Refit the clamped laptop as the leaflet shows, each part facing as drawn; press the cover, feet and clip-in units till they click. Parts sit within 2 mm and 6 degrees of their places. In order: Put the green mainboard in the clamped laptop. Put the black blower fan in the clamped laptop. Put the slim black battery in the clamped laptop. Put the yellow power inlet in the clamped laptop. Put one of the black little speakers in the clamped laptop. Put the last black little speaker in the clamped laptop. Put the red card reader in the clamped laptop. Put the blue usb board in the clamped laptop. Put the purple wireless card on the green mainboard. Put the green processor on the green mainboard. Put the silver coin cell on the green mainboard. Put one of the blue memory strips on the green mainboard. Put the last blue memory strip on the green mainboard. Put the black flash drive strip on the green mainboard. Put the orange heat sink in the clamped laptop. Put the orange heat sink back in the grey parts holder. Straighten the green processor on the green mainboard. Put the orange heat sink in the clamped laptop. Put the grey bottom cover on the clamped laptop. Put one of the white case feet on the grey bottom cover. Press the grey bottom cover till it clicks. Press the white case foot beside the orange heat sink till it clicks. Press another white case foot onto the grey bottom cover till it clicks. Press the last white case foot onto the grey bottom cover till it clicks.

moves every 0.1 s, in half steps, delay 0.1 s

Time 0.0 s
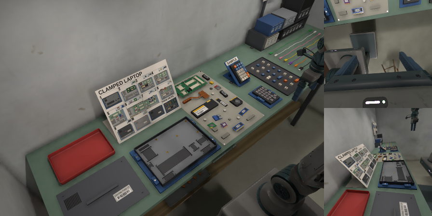C548 R642667420500600499584500554110e624610335

hold
R497500501
R491500505
R479500512503498499500
R465498521505498498500e487498505
R452500526507498499500e478498509
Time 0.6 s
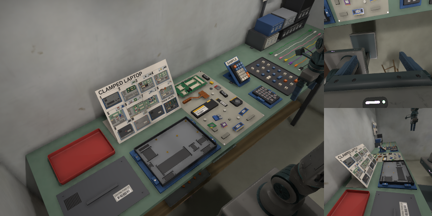C548 R640667422500600500584500555110e624610335

R439502530507498499500e476498513
R428506534506496501500e477498516
R418508536506496501500e476498517
R412512535507496503500e475498519
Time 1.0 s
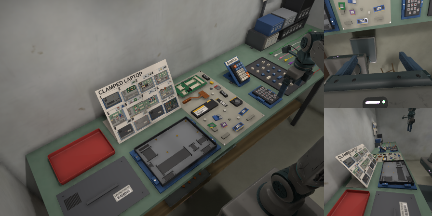C548 R628667428501600505583496556110e619609338

R408516533506496505500e478498518
R411518528506498505500e481500520
R413518524504498506500e483500521
R418518518503496508500e486500520
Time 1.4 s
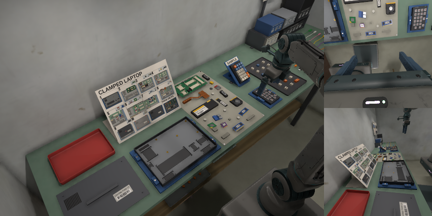C548 R609670435499600510581496558110e615609342

R429518514503496508500e488500516
R439516511503498508500
R454510507
R467506504500498504500
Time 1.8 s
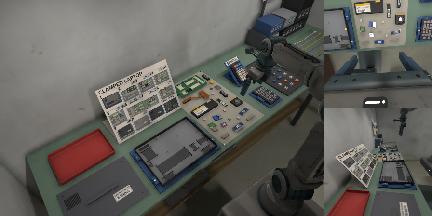C548 R593674438494599511580498559110e612609346

R484504501
hold
R500500500
hold
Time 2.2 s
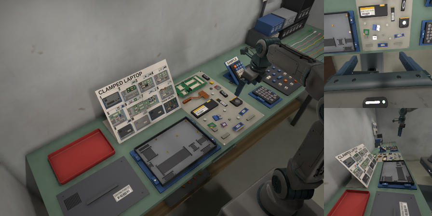C548 R589675439492599511580500560110e612609347

hold
B503500500
B513500500
B528500500
B542500501
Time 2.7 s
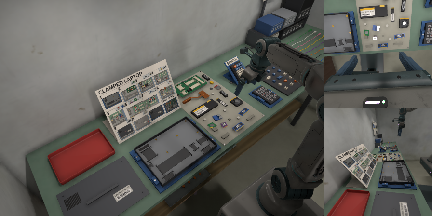C548 R588675440491599512580500560110e611609349

B552500501
B555500501
B552500501
B543500501
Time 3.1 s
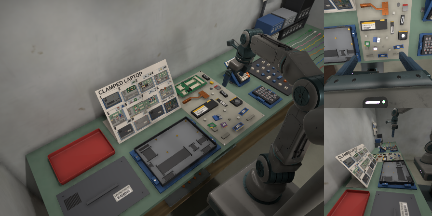C548 R576675457491599511580500560110e600609365

B530500501
B514500500
hold
hold
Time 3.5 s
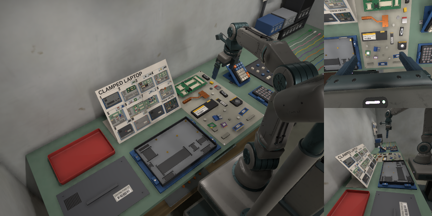C548 R568675469492599511580500561110e592609377

hold
hold
hold
R494512513
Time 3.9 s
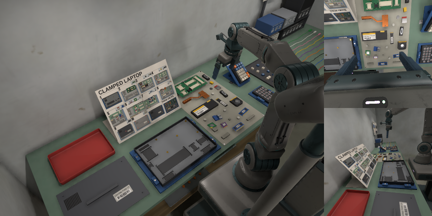C548 R569675468491599511580500560110e592609377

R489526528498500499500
R479546548496500498500
R472558562496500498500
R469566572497500496500
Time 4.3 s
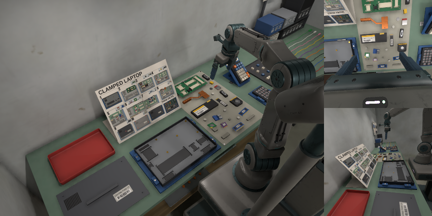C548 R567680474492599510580500560110e592610384

R469570574497502496474
R467570573496502498500
R468570575496500498500
R468570575497500496500
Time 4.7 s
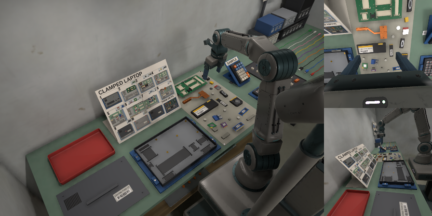C548 R560695489495600507580500560084e589615404

R469572574497500496500
R469570574496502498500
R469570574496502498500
R469570574497500496500
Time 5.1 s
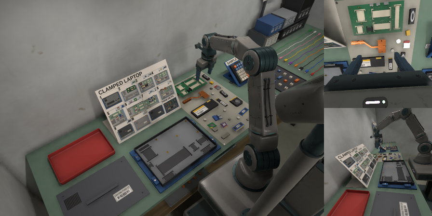C548 R553710505497600504580500560084e584626424

R469572574497500496500
R471572568496502498500
R476570559496500498500
R483556540
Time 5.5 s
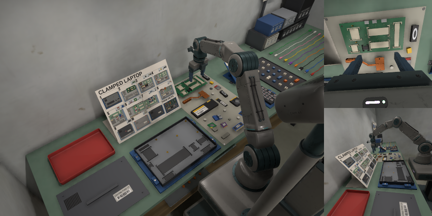C548 R546725520499600500581501559084e577642442

R491540522
R496520507
R499506502
R500500500
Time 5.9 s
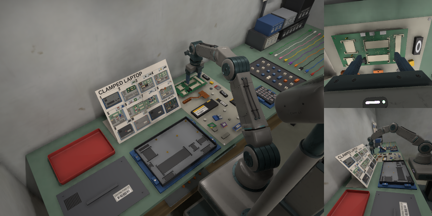C548 R544734526500600499580500559084e574651448

hold
R500502500
R500510500
R500520500
R497528501501500498500
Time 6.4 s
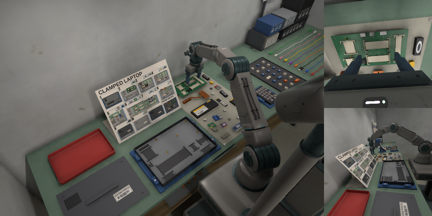C548 R544735526500600500580500559084e574652448

R497530501
R498526499
R502518501
R500510500
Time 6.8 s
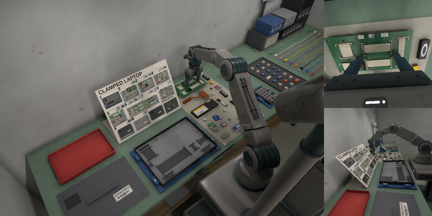C548 R543741527501600500580499560084e573654449

hold
hold
R500500500500500500460
R500500500500500500460
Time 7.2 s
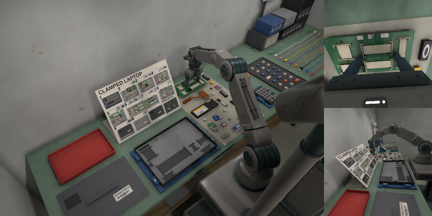C548 R543742527501600500580499560084e573654450

R500500500500500500460
R500500500500500500490
R500496500500500500490
R501482498500500500490
R503464495
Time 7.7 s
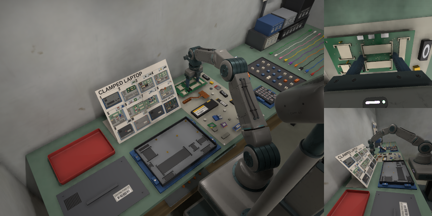C548 R543742527501600500580499560074e573654450

R512448475
R524444451
R536458426
R545478408
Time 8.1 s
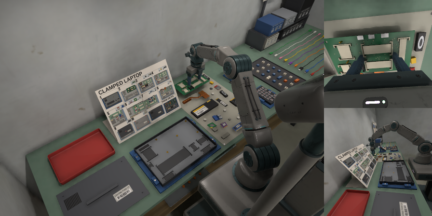C548 R546733521501600500580499559074e575645444

R547492398
R546496396
R536498393
R524498392
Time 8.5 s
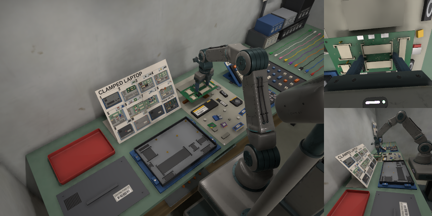C548 R556731501500600501580499559074e582629429

R504498391
R485498390
R468498393
R454498398
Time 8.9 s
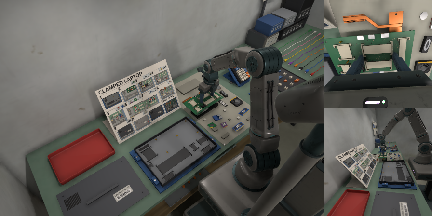C548 R557731477500600501581499559074e584619413

R443498403
R433498409
R427498413
R421500415
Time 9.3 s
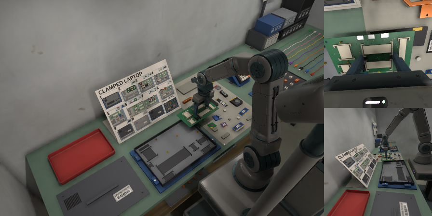C548 R546730457500600501581499559074e582614401

R420500417
R422500418
R425502421
R429506426
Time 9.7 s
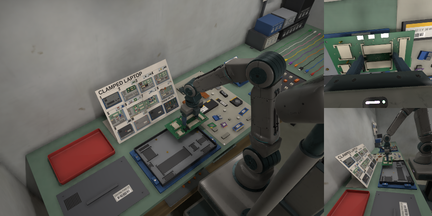C548 R529731439501600501581499559074e577613395

R448516446
R470520470e484508514
R488514488
hold
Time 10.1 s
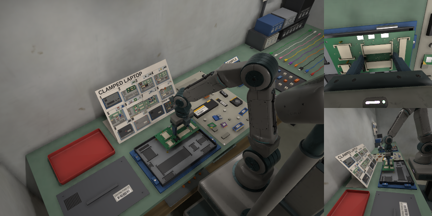C548 R518734427501600501580499559074e573614395

hold
hold
R503504504
R505508504
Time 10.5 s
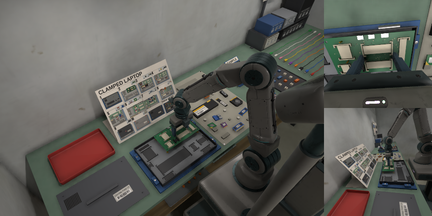C548 R518734427500600500580499559074e572615396

R503512504
R502512501
R500512500
R500510500
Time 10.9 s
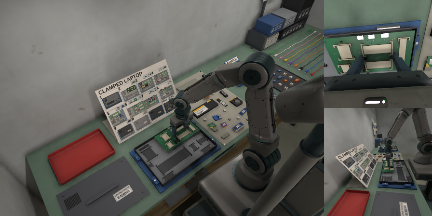C548 R518737427501600500580499559074e571615397

R500508500
R500506500
R500506500
R500508500
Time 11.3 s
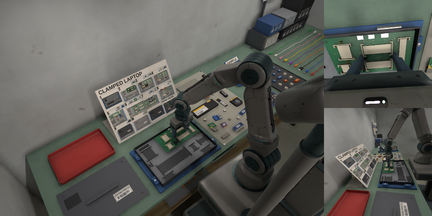C548 R518739427500600500580499559074e570616398

R500506500
R500504500
hold
hold
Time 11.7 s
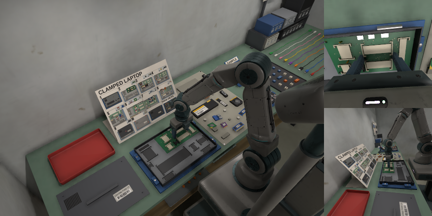C548 R518740427500600500580499559074e570616399

hold
R500504500500500500510
R500504500500500500506
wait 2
R500500500
R502484501
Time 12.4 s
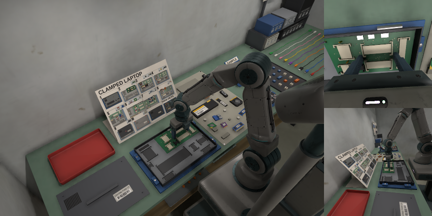C548 R518740427500600500580499559080e570616399

R505466504500502500500
R522454515500512500500
R538456527500522500500
R557470539500530500500
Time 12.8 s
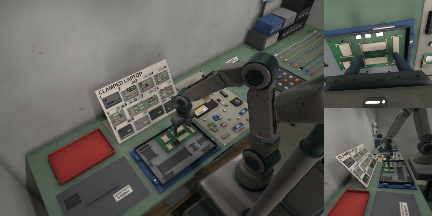C548 R521733429500600500584499555080e573614395

R567484546500534500487
R570494548500536500500
R570498548500536500500
R570502548500536500500
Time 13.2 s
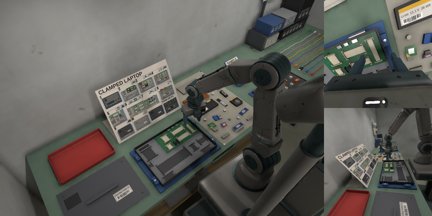C548 R535730439500600500595500532067e580612392

R569502549500536500500
R571500550500536500500
R572498548501538498500
R570500548501538498500
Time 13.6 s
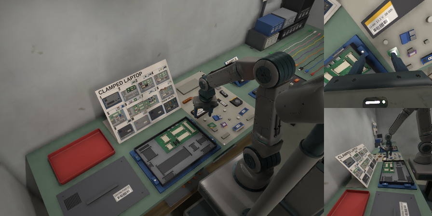C548 R550730449500600500600500506067e583612393

R570500548500536500500
R570500548500536500500
R572500548500536500500
R570500548501536498500
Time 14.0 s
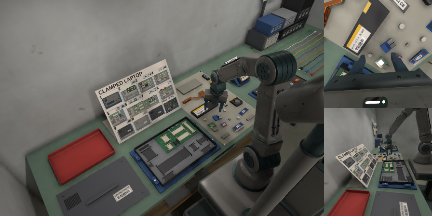C548 R565730459500600500598500478067e586613396

R570500548501536498500
R570500548500536500500
R570500548500536500500
R570500548500536500500
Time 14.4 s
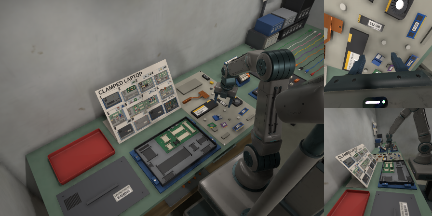C548 R580730469500600500588500453067e588614402

R569500549500536500500
R570502548500536500500
R570506548501536498500
R567512546501536498500
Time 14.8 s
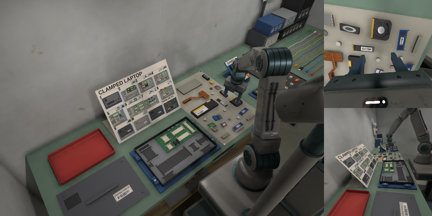C548 R595730479500600500572500431067e590617410

R560520540500532500500
R541528529502520501500
R523528516
R508518506501502498500
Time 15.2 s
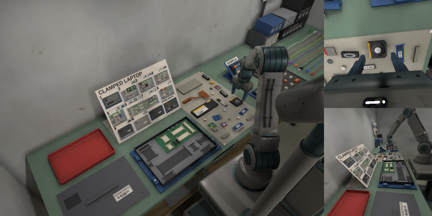C548 R605735487500600500558500419067e593621418

hold
R500500500
hold
R500502500
R498512499
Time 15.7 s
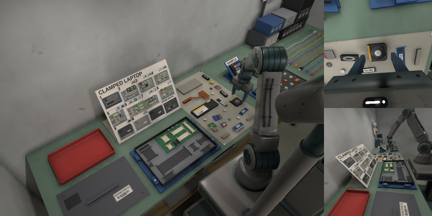C548 R606736487500600500558500418067e593622420

R499522497
R499530497
R498532499
R498528499
